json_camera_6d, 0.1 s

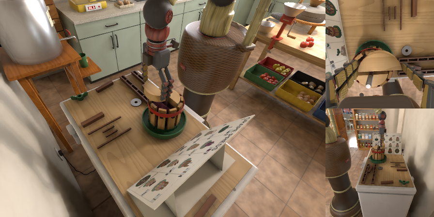R -32 -83 679, -6 67 74, -64 -60 49, 116. Base. Camera 674, 6 -68 -73
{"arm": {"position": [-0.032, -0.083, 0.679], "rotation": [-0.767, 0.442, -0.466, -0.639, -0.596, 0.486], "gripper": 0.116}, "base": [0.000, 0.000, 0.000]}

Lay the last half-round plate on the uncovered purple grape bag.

{"arm": {"position": [-0.005, -0.062, 0.678], "rotation": [-0.759, 0.448, -0.473, -0.649, -0.585, 0.487], "gripper": 0.103}, "base": [0.000, 0.000, 0.000]}
